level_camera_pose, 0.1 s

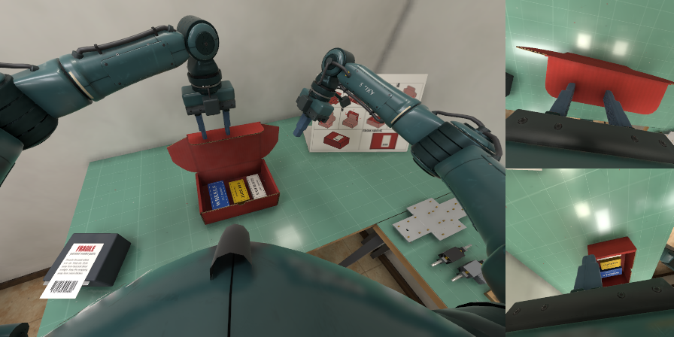R 146 368 479, -32 94 -11, 29 -1 -96, 0. L -99 303 398, 1 100 0, 96 -1 29, 51. Base. Head -5 49. Camera 550, 0 75 66, 100 0 0
R537592370468594489529499404000 L475576349501600500596499529051 B500500500 E500500

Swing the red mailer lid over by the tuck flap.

R537592370468594489530499404003 L474577354501600500596499529051
